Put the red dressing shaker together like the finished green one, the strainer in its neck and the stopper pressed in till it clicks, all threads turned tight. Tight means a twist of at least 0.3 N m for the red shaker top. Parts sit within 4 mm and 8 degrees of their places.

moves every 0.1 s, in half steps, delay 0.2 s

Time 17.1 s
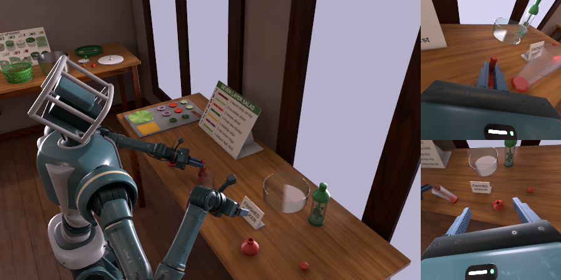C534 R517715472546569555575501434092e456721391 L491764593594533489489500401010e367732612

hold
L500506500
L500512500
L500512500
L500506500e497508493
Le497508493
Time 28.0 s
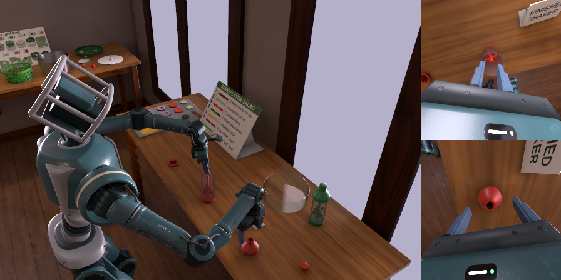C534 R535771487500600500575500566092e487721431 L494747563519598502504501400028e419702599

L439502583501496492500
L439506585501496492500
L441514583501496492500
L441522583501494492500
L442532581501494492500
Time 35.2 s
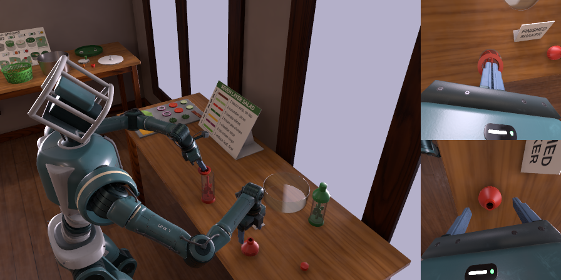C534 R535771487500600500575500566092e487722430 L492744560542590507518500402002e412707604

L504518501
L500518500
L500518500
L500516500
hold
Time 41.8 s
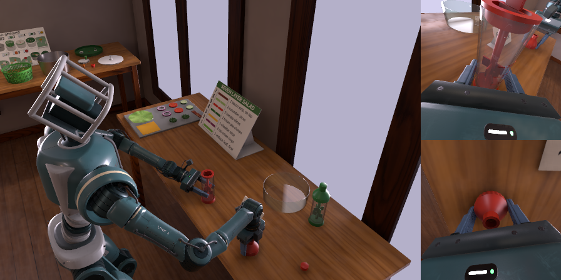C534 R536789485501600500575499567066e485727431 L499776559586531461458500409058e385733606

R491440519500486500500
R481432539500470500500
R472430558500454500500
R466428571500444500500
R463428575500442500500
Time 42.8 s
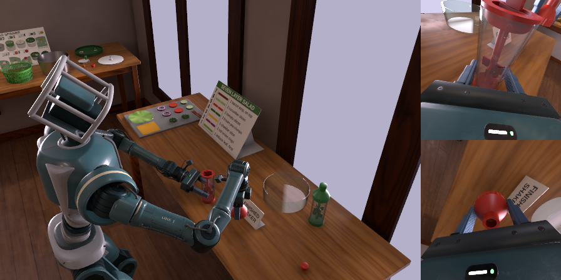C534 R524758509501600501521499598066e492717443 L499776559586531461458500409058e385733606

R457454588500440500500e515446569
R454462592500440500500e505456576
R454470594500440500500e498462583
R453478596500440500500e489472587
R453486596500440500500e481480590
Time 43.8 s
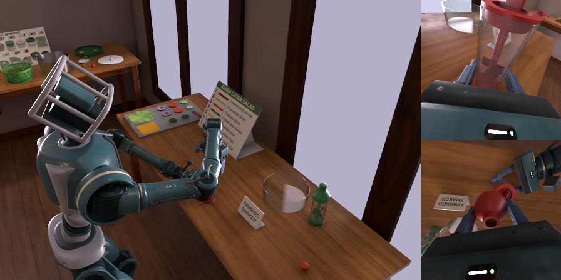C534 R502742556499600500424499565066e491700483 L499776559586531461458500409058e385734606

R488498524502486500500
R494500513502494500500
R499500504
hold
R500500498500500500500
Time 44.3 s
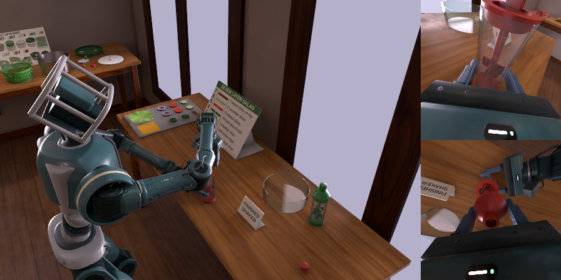C534 R498742565500600501413499550066e487697492 L499776559586531461458500409058e385734606

hold
R500500500
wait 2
R495508491
R493516481
R492526474
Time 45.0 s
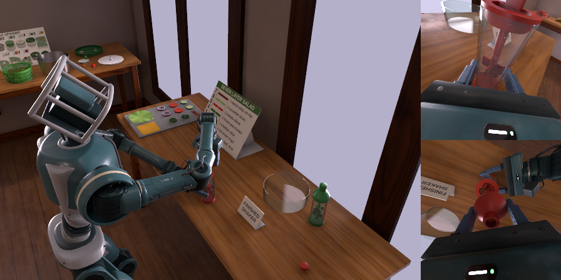C534 R498742565500600501413499550066e487697492 L499776559586531461458500409058e385734606

R492528474
R495530483
R497528491
R498526500
R500524500
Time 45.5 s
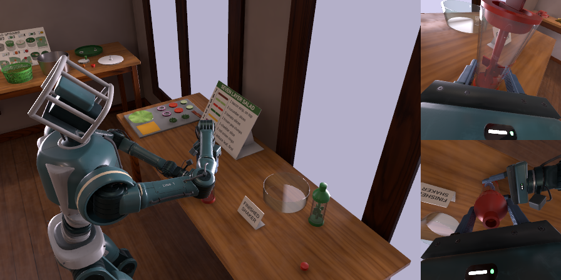C534 R496748560500600501413499550066e490702486 L499776559586531461458500409058e385734606

R500520500
R500516500
R502510500
R500504500
hold
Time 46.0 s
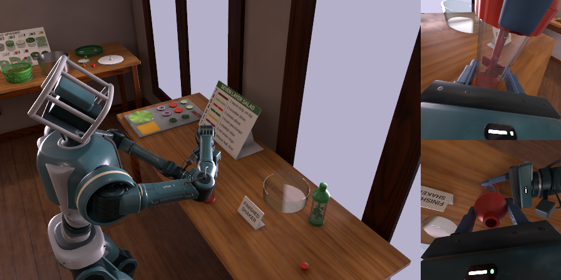C534 R496754559500600501413500550066e489705485 L499776559586531460458500409058e385733606

hold
R500502500500520500500
R500504500500556502500
R500504500500584502500
R500504500500596502500
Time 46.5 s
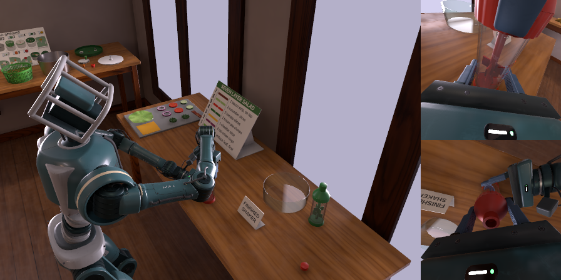C534 R496754559500600501419499558066e489705485 L499776559586531461458500409058e386733606

R500502500500596502500
R500504500500596502500
R500504500500596502500
R500504500500596502500
R500502500500596502500
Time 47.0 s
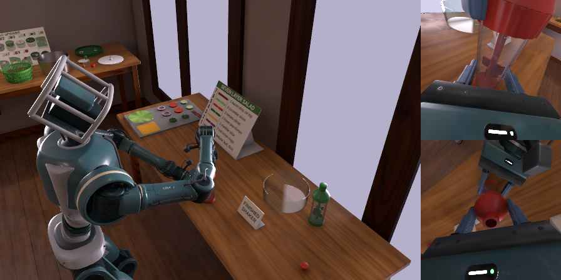C534 R496754559500600501490499599066e489707486 L499776559586532461458500409058e386733606

R500502500502596502500
R500504500502596502500
R500504500502596502500
R500502500500596502500
R500502500500596502500
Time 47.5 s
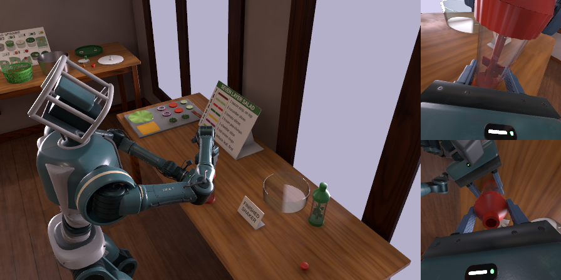C534 R496754560500600501569499573066e488709486 L499776559586532461458500409058e386733606

R500504500500594502500
R500504500502594502500
R498506500502596502500
R498506500501596504500
R498504500499594504500
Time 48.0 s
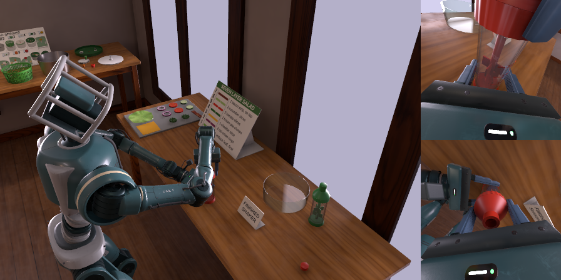C534 R496754560501600501600500495066e486712486 L499776559586532461458500409058e386733606

R500504500501594504500
R498504500501596504500
R498504500501596504500
R498504502501596504500
R498504502501596504500
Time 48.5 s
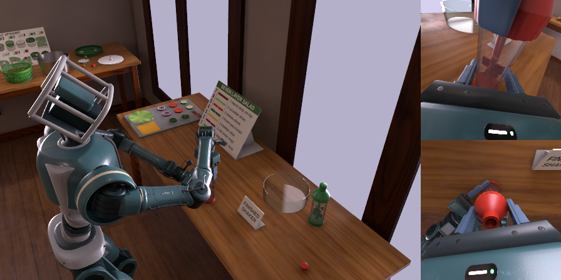C534 R496754559501600500561500421066e485715487 L499776559586532461458501409058e386733606

R498504502502594502500
R498504500502594502500
R500502500504594503500
R500502500502596502500
R500504502502596502500
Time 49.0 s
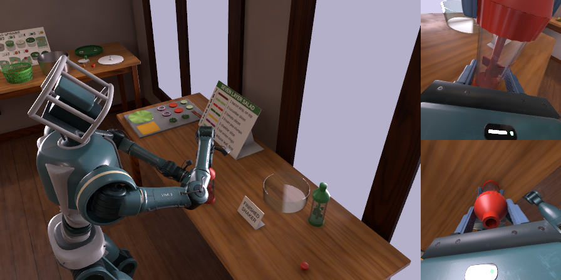C534 R496755559501600500480500402066e482718489 L499776559586532461458501409058e385734606

R500504502502596500500
R500504500502594500500
R500502500500594500500
R500502500500580500500
R500502500500546500500
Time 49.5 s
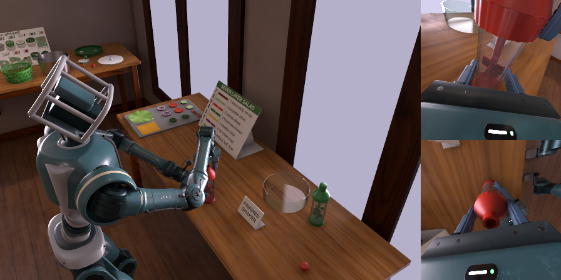C534 R496755559500600500413500451066e479722490 L499776559586531461458501409058e385734606

hold
hold
R500502500500500500513
hold
hold
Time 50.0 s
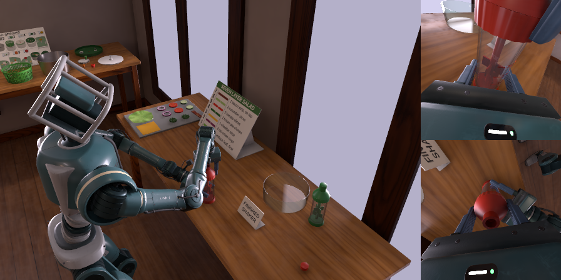C534 R496755559500600500402500478066e478723491 L499776559586531461458500409058e385733606

hold
R500500500500496500500
R500500502500464498500e518480489
R500498502502422498500e538458480
R502498500502396500500e540450478
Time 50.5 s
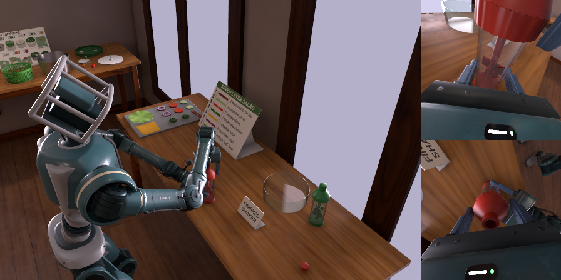C534 R496755559500600500403500475079e478723491 L499776559586531461458500409058e385733606

R500500498500390500500
R500500500500390500500
R500500500500390500500
R502500500500390500500
R500500500500390498500
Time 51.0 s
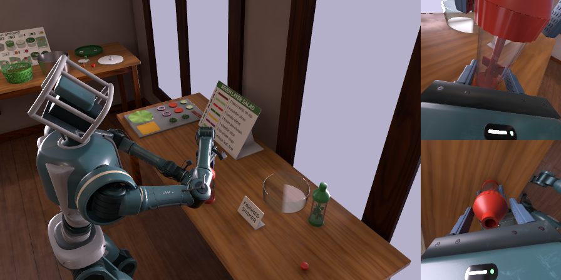C534 R495755560500600500463500407079e485714487 L499776559586531461458500409058e385733606

R500498500500390498500
R500498500500390500500
R500500500500390500500
R500500500500390500500
R500500500500390500500
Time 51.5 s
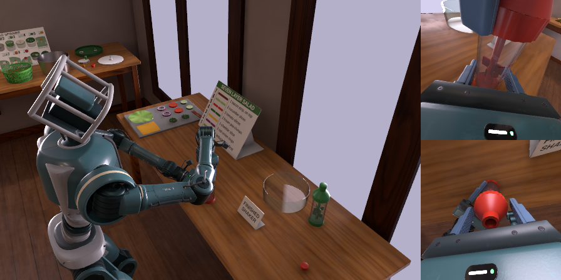C534 R496755560500600500558500418079e487709486 L499776559586531461458500409058e385733606

R500500500502390500500e504494499
R500500500500390500500
R500500500500390500500
R500498500500390498500
R500500500500390500500
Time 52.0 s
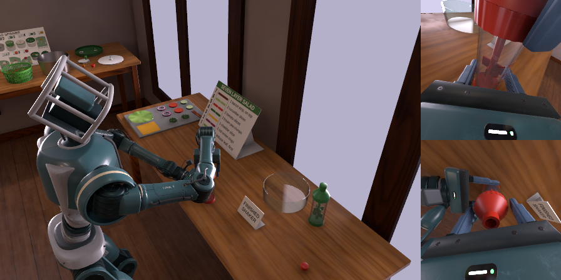C534 R496755559500600500600500504079e489706486 L499776559586531461458500409058e385733606

R500500500500390500500
R500500502500390500500
R500500500500388500500
R500500500500388500500
R500500500500390500500
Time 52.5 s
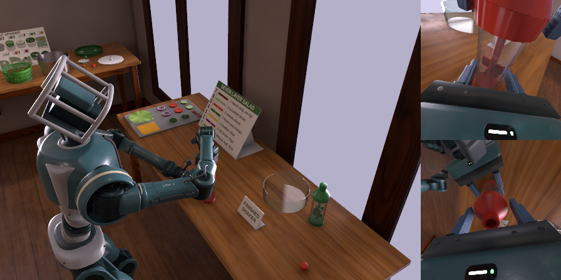C534 R496755560500600500551500586079e490703485 L499776559586531461458500409058e385733606

R500500500500390498500
R500500500500390498500e501500496
R500500500500390500500
R500500500500390500500
R500500500500392500500
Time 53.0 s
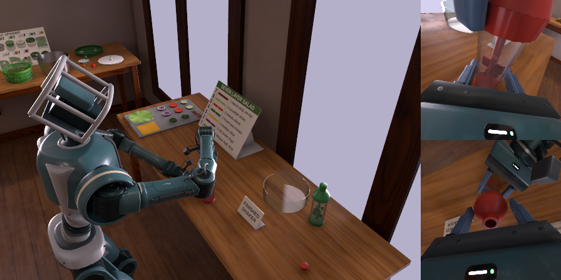C534 R496755560500600501454500589079e490701485 L499776559586531461458500409058e385733606

R500500500500426500500
R502500500500468500500
hold
R500500500500500500460
R500500500500502500460
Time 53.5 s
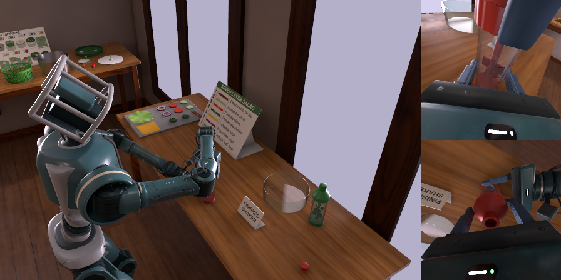C534 R496755560500600501410499544079e490699485 L499776559586531461458500409058e385733606

R500500500500500500460
R500500500500500500460
R498500500500500500490
R498500500500500500490
R500500500500500500490
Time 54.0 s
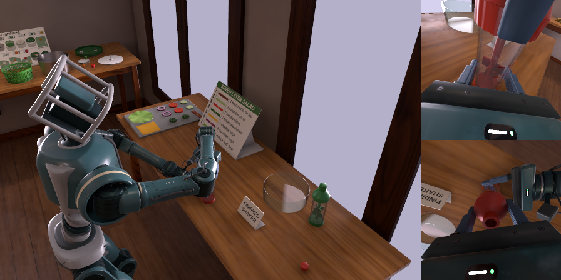C534 R496755560500600501411499545067e490699485 L499776559586531461458500409058e385733606

hold
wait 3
R500500500500514500500
R500502500500550500500
R500504500500582500500
R498506500500594502500
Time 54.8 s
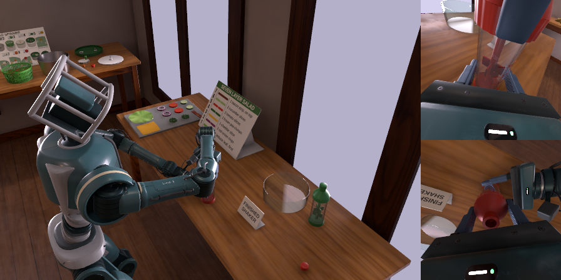C534 R496755560500600501414500552067e490699485 L499776559586531461458500409058e385733606

R498506500500596502500
R498506500500596502500
R498506500500596502500
R498506500500596502500
R498504500502596502500
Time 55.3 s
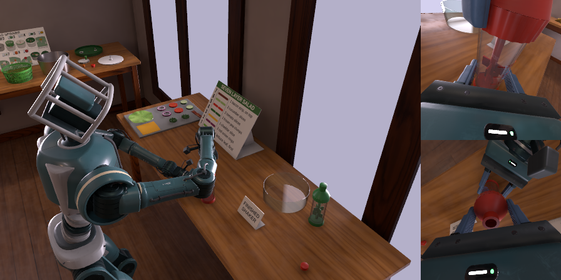C534 R496755559500600500482500598067e490701485 L499776559586531461458500409058e386733606

R498504500502596502500
R498504502502596502500
R500506502502596502500
R500504502502596502500
R500504500502596502500
